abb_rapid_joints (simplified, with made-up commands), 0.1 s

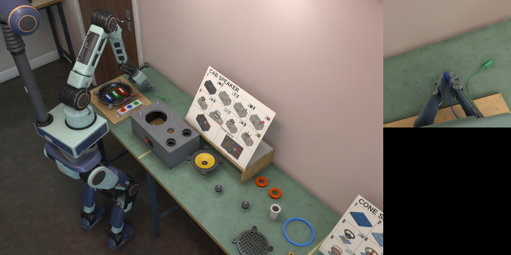R joints -3 41 7 124 51 -22 -30, 553 23 26, 50 -15 -85, -28 -96 0, 12. Torso joints 368. Base. Camera -745 -1190 1532, 56 40 -72, 58 -81 1
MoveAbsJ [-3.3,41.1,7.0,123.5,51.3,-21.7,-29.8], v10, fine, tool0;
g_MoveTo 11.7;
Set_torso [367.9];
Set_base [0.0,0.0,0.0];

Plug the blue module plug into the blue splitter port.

MoveAbsJ [-8.9,38.4,-0.3,122.1,61.5,-13.2,-37.4], v300, fine, tool0;
g_MoveTo 0.3;
